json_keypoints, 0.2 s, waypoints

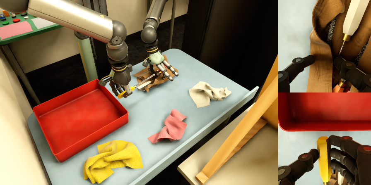R 440 -145 113, -5 5 -100, -100 -9 5, 15, tips 0 -17 145, 23 15 147, 0 15 147, -23 14 147. L 385 123 34, 33 7 -94, -92 -20 -34, 30, tips 0 24 144, 23 -101 130, 0 -23 147, -23 -102 129. Base. Camera 974 -440 714, -58 41 -70, 60 80 -2
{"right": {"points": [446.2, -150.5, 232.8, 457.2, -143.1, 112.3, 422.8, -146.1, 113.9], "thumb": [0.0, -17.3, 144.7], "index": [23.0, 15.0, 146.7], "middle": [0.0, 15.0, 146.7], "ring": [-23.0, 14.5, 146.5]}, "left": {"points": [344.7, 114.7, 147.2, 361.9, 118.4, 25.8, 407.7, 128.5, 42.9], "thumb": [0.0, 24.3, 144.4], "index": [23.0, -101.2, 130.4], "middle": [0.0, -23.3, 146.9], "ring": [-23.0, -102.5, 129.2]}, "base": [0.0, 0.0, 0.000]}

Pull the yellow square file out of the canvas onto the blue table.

{"right": {"points": [446.4, -150.4, 233.0, 450.3, -143.6, 112.8, 430.1, -145.4, 113.7], "thumb": [0.0, 4.0, 135.1], "index": [23.0, 2.1, 141.7], "middle": [0.0, 3.3, 142.1], "ring": [-23.0, 4.6, 142.6]}, "left": {"points": [346.4, 109.8, 148.5, 361.3, 113.0, 26.3, 411.6, 124.1, 45.1], "thumb": [0.0, 27.3, 145.4], "index": [23.0, -103.6, 128.2], "middle": [0.0, -25.3, 146.9], "ring": [-23.0, -102.9, 129.5]}, "base": [0.0, 0.1, 0.000]}
